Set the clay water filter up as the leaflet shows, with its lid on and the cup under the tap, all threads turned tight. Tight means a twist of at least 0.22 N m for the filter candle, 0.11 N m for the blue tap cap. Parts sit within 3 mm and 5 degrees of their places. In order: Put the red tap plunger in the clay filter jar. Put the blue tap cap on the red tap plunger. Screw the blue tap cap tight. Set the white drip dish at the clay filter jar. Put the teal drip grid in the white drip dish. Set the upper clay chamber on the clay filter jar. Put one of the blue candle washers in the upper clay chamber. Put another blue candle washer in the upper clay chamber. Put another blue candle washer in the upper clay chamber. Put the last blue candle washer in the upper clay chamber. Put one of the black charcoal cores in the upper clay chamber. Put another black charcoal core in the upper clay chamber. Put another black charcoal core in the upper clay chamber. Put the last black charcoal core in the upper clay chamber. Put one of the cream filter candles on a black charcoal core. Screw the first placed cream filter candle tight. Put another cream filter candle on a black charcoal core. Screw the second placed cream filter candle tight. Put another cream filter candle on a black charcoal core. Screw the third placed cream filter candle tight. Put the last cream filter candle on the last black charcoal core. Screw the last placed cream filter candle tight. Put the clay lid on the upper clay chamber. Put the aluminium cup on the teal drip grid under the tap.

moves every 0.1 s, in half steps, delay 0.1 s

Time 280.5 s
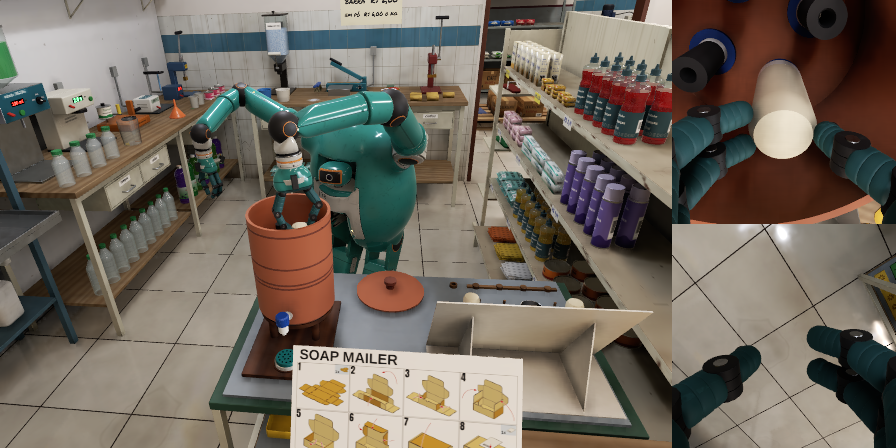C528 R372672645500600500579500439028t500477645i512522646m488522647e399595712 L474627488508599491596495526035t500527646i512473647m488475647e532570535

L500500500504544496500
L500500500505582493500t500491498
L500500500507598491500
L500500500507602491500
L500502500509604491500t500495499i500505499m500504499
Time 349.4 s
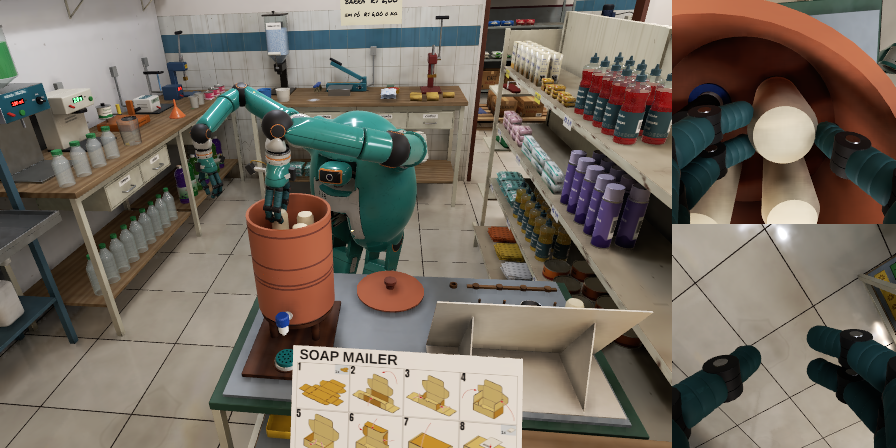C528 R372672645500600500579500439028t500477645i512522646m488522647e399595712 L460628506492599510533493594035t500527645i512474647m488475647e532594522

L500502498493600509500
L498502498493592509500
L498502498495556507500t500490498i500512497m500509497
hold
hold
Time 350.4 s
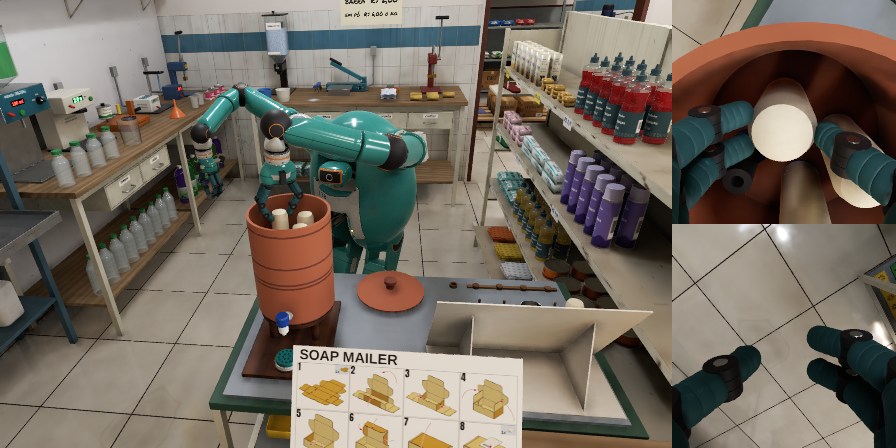C528 R372673645500600500579500439028t500477645i512522646m488522647e399595712 L460628506493599510588501547037t500527645i512473647m488474647e530595522

L500494500505402491500
L498496500507398491500
L498500500507398491500
L500500500507398491500
L500500500507396491500
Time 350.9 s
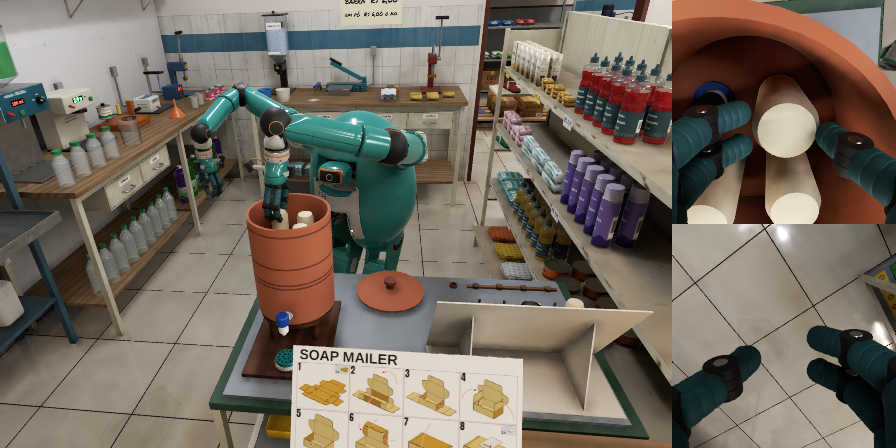C528 R372672645500600500579500439028t500477645i512522646m488522647e399595712 L460627506493599509515492599039t500528645i512472647m488472647e531592523

L500500500507396491500
L498500500507398491500
L498500500507398491500t500499499
L500500500509398491500
L500498500509398491500e501486506
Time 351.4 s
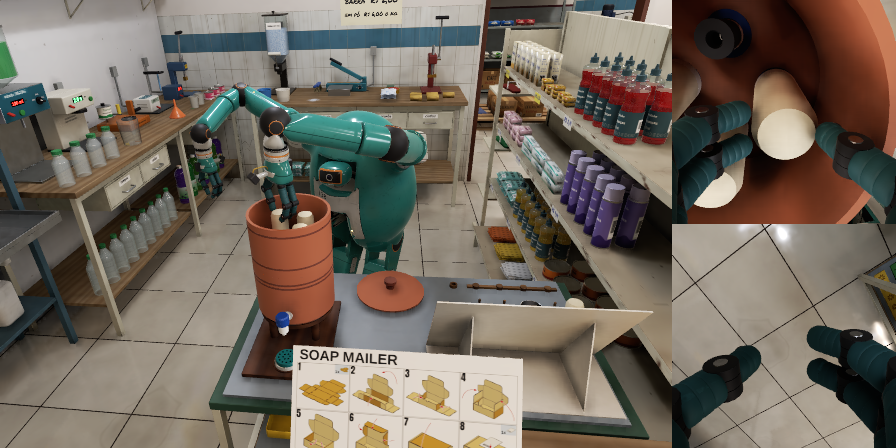C528 R372672645500600500579500439028t500477645i512522646m488522647e399595712 L460627506493599508425489566039t500528645i512472647m488472647e531590524

L500500498507398489500
L500500500507398489500
L500502500507396491500t500500501m500499500
L500498500507398491500
L500498500509398491500t500501501
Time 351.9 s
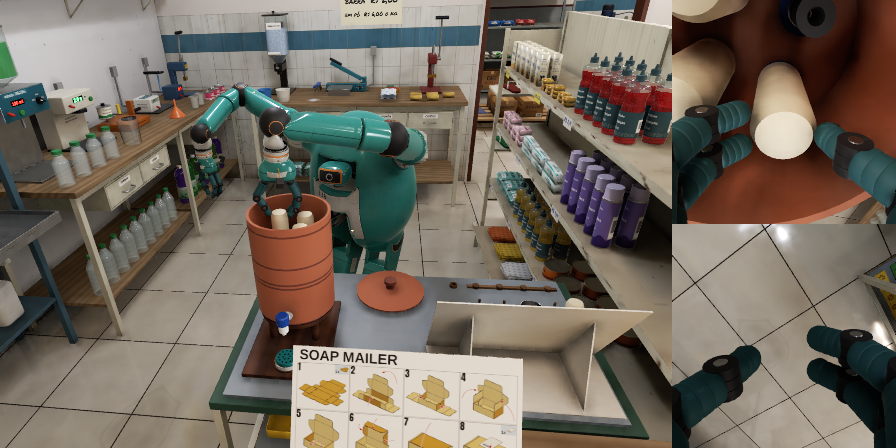C528 R372673645500600500579500439028t500477645i512522646m488522647e399594712 L460626506493599509404496474038t500528645i512472647m488472647e531587525

L500500500507398491500
L500500500507398491500
L500498500507396491500m500500499
L500500498509398491500e501484506
L500500500509398491500
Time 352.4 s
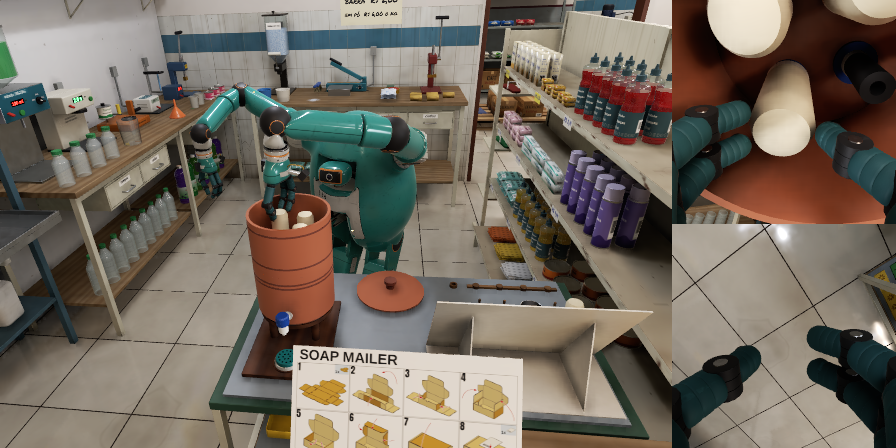C528 R372672645500600500579500439028t500477645i512522646m488522647e399594712 L460626506493599509468506405039t500528645i512472647m488472647e532585526

L500500500507398489500
L500498500507398491500
L500500500507398491500
L500500500509398491500
L498502500507398491500
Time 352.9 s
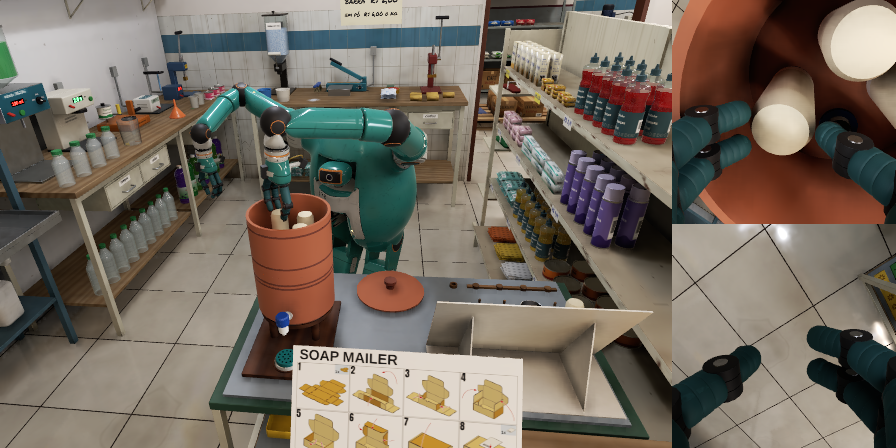C528 R372672645500600500579500439028t500477645i512522646m488522647e399595712 L460626505492599509561512422039t500528645i512472647m488472646e532581528

L498506500507398489500
L500508502509398489500i500500499
L498506502507404491500
L500504500504440496500
hold
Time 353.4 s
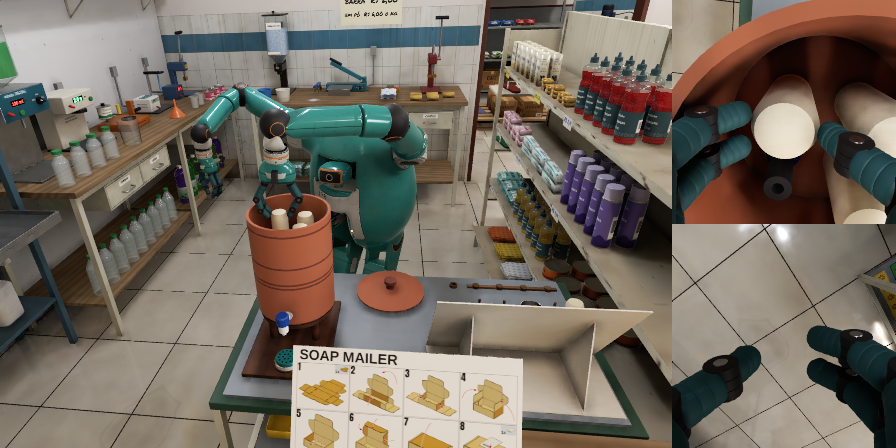C528 R372672645500600500579500439028t500477645i512522646m488522647e399595712 L459627505493599509600507496040t500529645i512472646m488472646e532578529

hold
L498500500
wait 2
Lt500499500i500508500m500507500
Lt500498499i500501500m500501500
Lt500494499i500502500m500502500
Lt500491498i500503499m500502499
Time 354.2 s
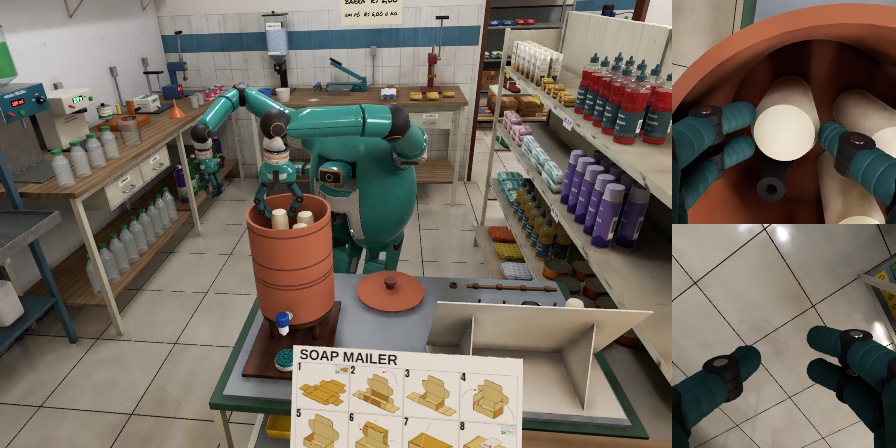C528 R372672645500600500579500439028t500477645i512522646m488522647e399595712 L459628506493599509600507504037t500530646i512475646m488475646e532578529

L500500500498522502500t500491498m500504499
L498500500495564507500t500490498i500506499m500505499
L498500500493594509500e500506496
L498500500493604509500
L498500502493604509500
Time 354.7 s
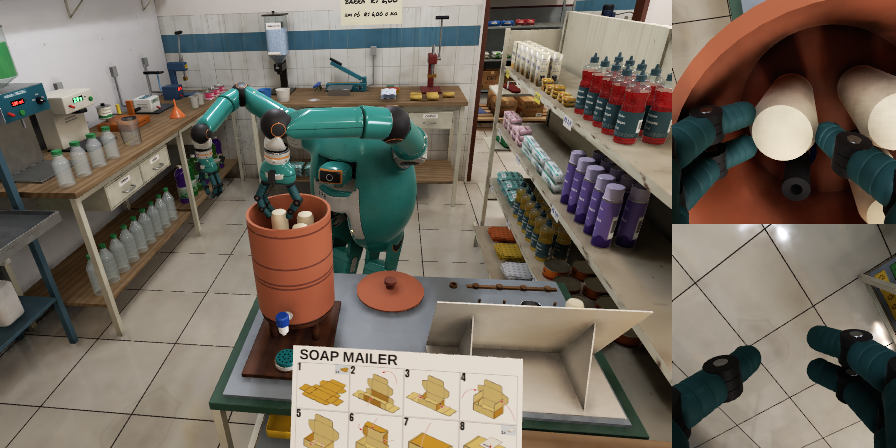C528 R372672645500600500579500439028t500477645i512522646m488522647e399595712 L460628506492599508596510473035t500528645i512475646m488476646e532579529

L498502502493602509500i500507498
L500502502491602509500
L500502502491604509500
L500502502493604509500
L502502500493602509500
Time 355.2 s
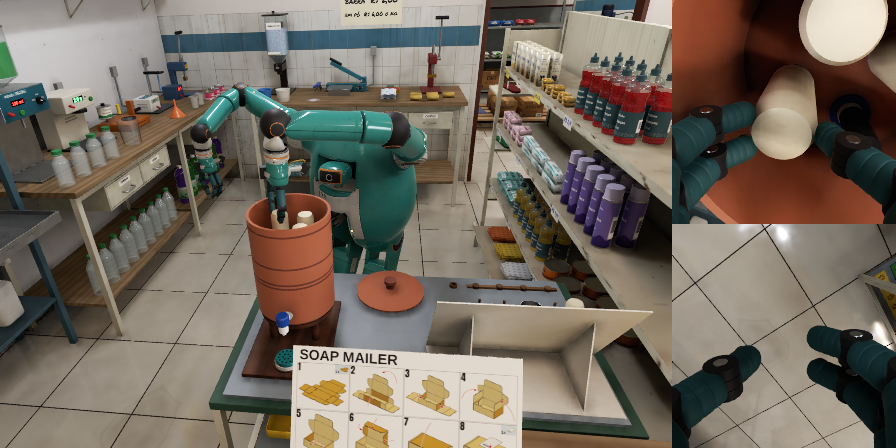C528 R372672645500600500579500439028t500477645i512522646m488522647e399595712 L459628506493599508520510402034t500527645i512475646m488476646e532583527

L502502500491602509500
L502502500491602509500
L502502500493602509500
L502502498493602509500e502506498
L502502498491604509500
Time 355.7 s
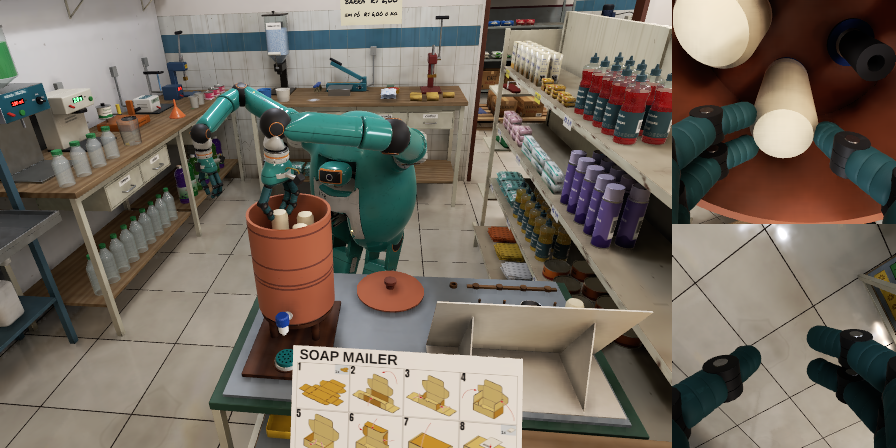C528 R372672645500600500579500439028t500477645i512522646m488522647e399595712 L459627506493599509430501429033t500527645i512476646m488477646e532587525

L502504498491602509500
L500504498491600509500
L500504498491602511500
L500504498493602511500
L500506496493602509500
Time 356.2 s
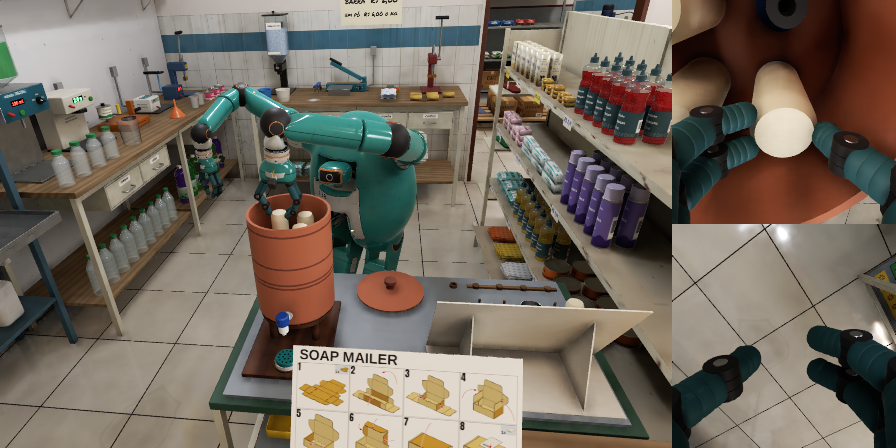C528 R372672645500600500579500439028t500477645i512522646m488522647e399595712 L460627506493599508402491519032t500526645i512476645m488477646e532589524

L498506498491604509500
L498506498491602509500
L498506498493602511500
L498506498493602509500
L498504498493602509500e500504498
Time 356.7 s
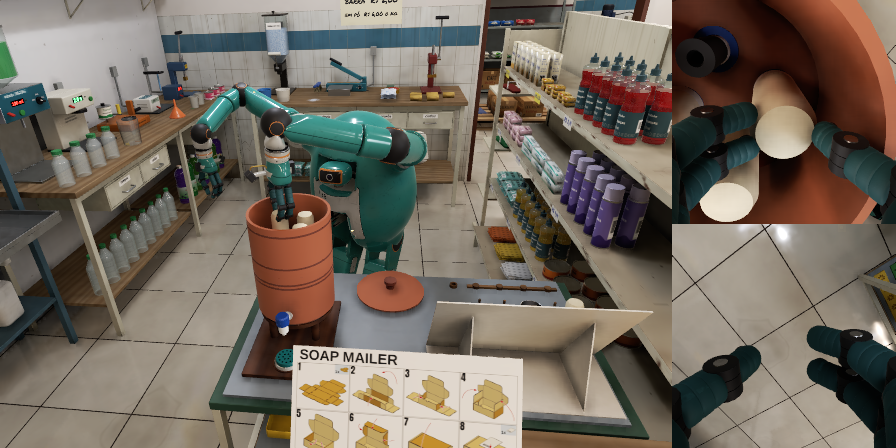C528 R372672645500600500579500439028t500477645i512522646m488522647e399595712 L460627506493599508462490592032t500526645i512476646m488477645e531592523

L498504500493602509500
L498504500493602511500
L498504500493604509500
L498506500491604509500
L498506500491602509500
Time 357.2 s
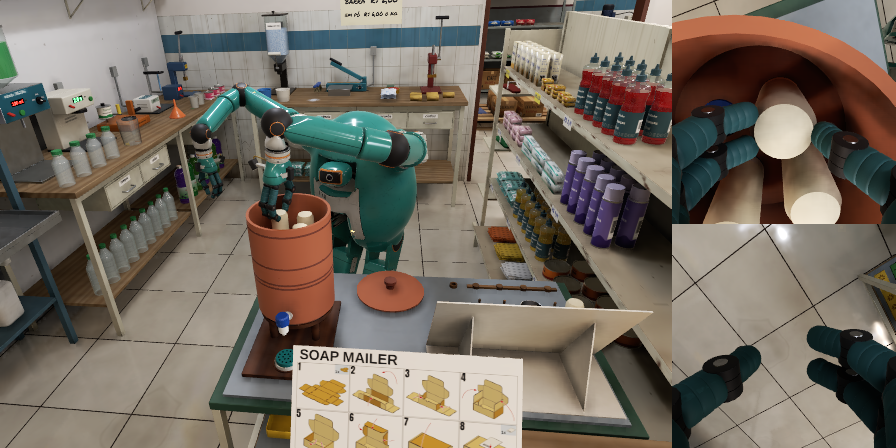C528 R372672645500600500579500439028t500477645i512522646m488522647e399595712 L460627506493599509556497583031t500525645i512476646m488477645e531594522

L498506498495580507500
L496506500498538504500
hold
hold
L498502500t500496499i500504499
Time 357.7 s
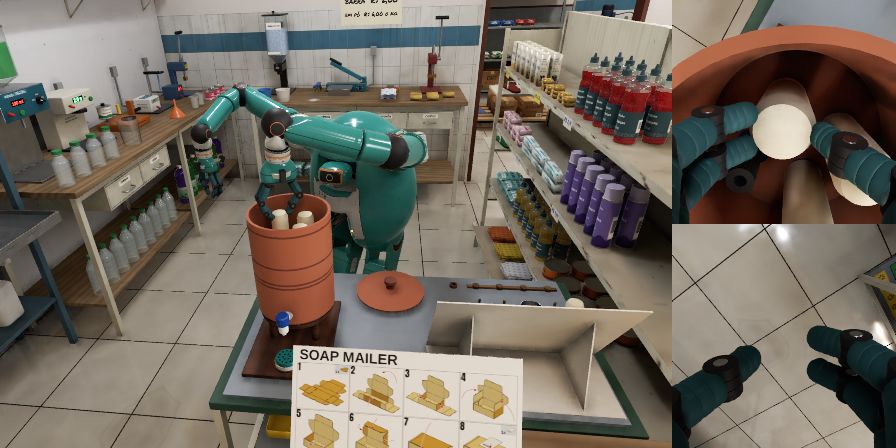C528 R372672645500600500579500439028t500477645i512522646m488522647e399595712 L460627506492599509591503541031t500524645i512476646m488476646e531595522

L498500498500492498500t500499500i500501500m500501500
L498496498504456496500t500501500i500499500m500499500
L498494500505418493500t500502500i500498500m500498500
L498494500507400491500
L500498500507396491500e503486506
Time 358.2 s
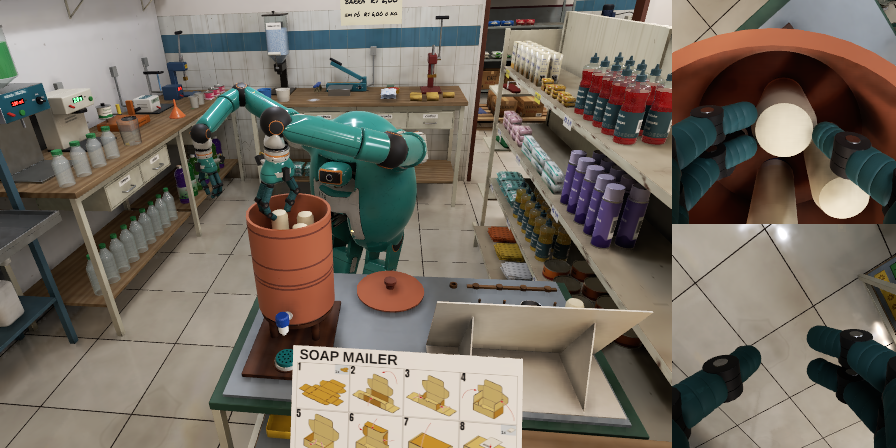C528 R372672645500600500579500439028t500477645i512522646m488522647e399595712 L460626506493599509567498575034t500526645i512475646m488475646e530594523

L500502498507398491500t500501500i500498500m500499500
L500500500507398491500m500498500
L500504500509398491500t500502501
L500498500509398491500m500499501
L500498500509398491500i500499501
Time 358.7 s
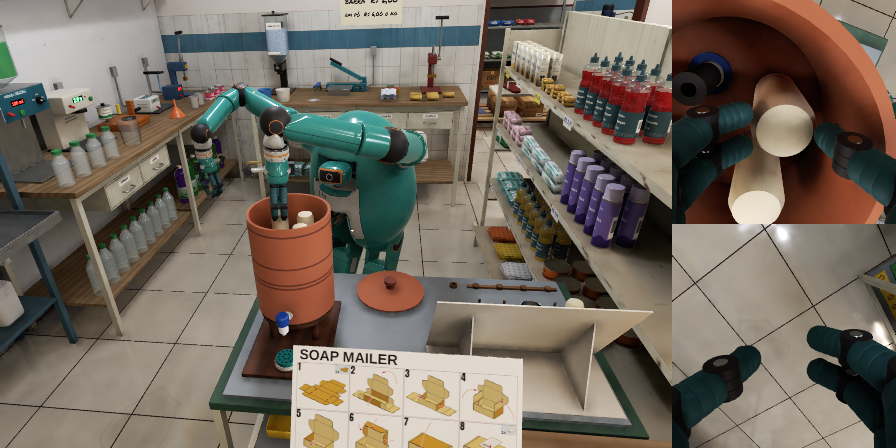C528 R372673645500600500579500439028t500477645i512522646m488522647e399594712 L460626506493599509484490598037t500528645i512473646m488473646e531591524

L500500500507398491500
L500502498507398489500
L500500500507398489500
L500500500507398491500e504484504
L500500500507398491500
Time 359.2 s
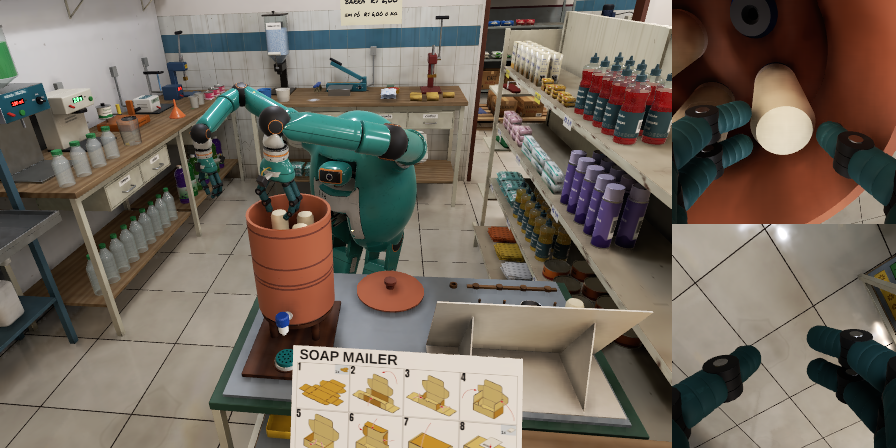C528 R372672645500600500579500439028t500477645i512522646m488522647e399594712 L460626506494599509406491532039t500529646i512472647m488473647e531589524

L500500500509398491500
L500498500507398491500
L500502500507398491500
L500500500507398491500
L502500500509398491500
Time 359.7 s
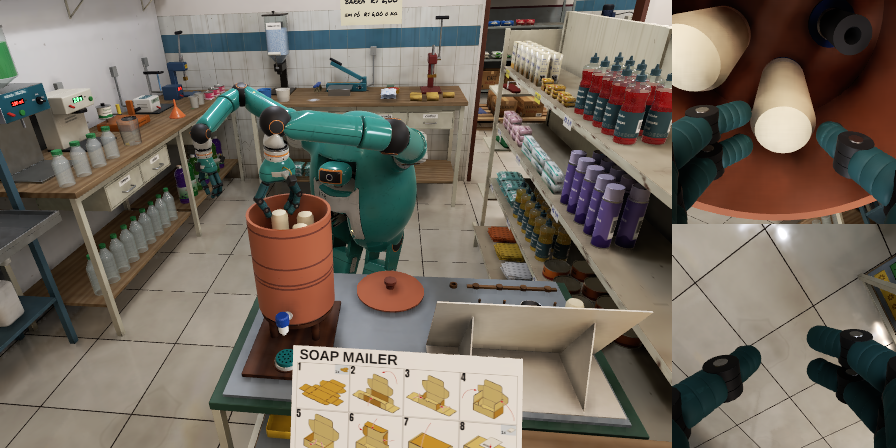C528 R372672645500600500579500439028t500477645i512522646m488522647e399595712 L460626506493599509421500439039t500529646i512472647m488473647e532586525

L500500500509398491500
L500502500507398489500
L500500500507396489500
L500500500507398491500e501482508
L500500500507398491500
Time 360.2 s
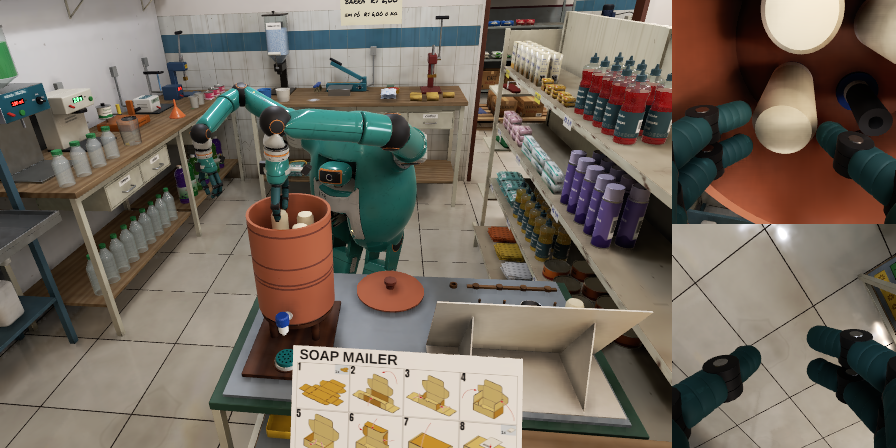C528 R372672645500600500579500439028t500477645i512522646m488522647e399595712 L460626506493599509507509401039t500529646i512472647m488473647e532583526

L500498500507396491500
L500502500509398491500
L498504500507400491500
L500506500507398491500
L500508502507396491500
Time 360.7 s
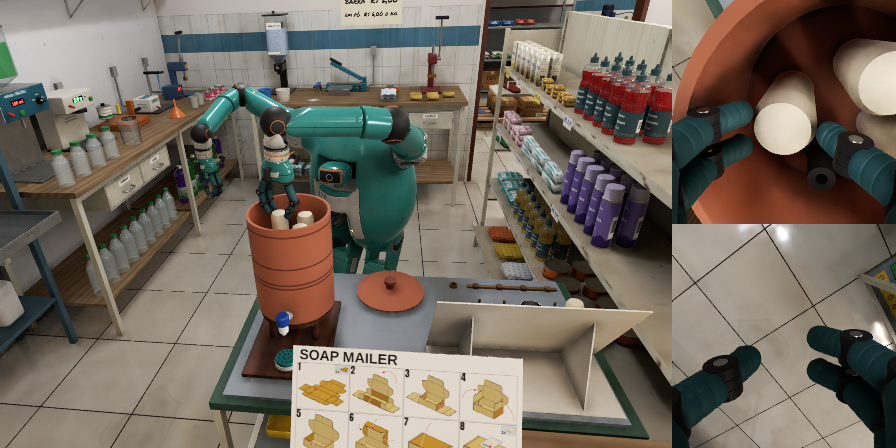C528 R372672645500600500579500439028t500477645i512522646m488522647e399595712 L460626506493599508587510452039t500529646i512473647m488473647e532580528

L498508502507404491500
L500504500505440493500
hold
hold
hold
